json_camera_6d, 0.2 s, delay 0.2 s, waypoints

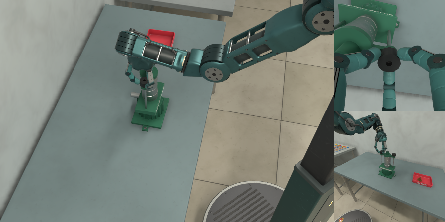R -77 -104 1480, 0 61 79, -51 68 -52, 27, tips 0 -22 152, 19 11 152, -19 11 152. Base. Camera 1363, 0 -61 -79
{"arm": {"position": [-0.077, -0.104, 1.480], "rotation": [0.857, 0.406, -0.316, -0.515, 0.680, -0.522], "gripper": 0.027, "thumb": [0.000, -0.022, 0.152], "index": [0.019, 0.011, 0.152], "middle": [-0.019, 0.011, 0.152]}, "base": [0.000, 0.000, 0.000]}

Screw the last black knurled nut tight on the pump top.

{"arm": {"position": [-0.077, -0.104, 1.480], "rotation": [0.999, 0.031, -0.028, -0.042, 0.793, -0.608], "gripper": 0.037, "thumb": [0.000, -0.029, 0.152], "index": [0.025, 0.014, 0.152], "middle": [-0.026, 0.015, 0.151]}, "base": [0.000, 0.000, 0.000]}
